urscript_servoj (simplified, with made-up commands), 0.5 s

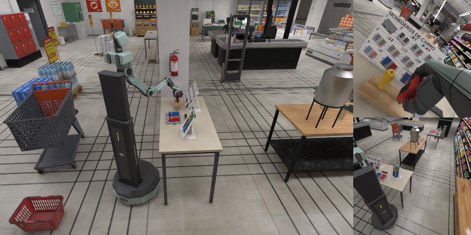R joints 16 34 69 -28 -79 50, 727 -270 1035, 0 0 -100, 41 -91 0, 48, tips 20 22 149, 31 90 150, 8 90 150, -13 48 80. Torso joints 823. Base. Camera -1429 -1126 2133, 79 32 -52, 37 -93 0
servoj([0.2781, 0.5996, 1.2002, -0.4915, -1.3725, 0.8653])
rq_move(149)
set_thumb([0.020, 0.022, 0.149])
set_index([0.031, 0.090, 0.150])
set_middle([0.008, 0.090, 0.150])
set_ring([-0.013, 0.048, 0.080])
set_torso([0.823])
set_base([0.000, 0.000, 0.0000])

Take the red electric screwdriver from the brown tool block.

rq_move(201)
set_thumb([0.020, 0.028, 0.149])
set_index([0.031, 0.082, 0.150])
set_middle([0.008, 0.082, 0.150])
set_ring([-0.013, 0.048, 0.079])
set_base([0.000, 0.000, 0.0001])
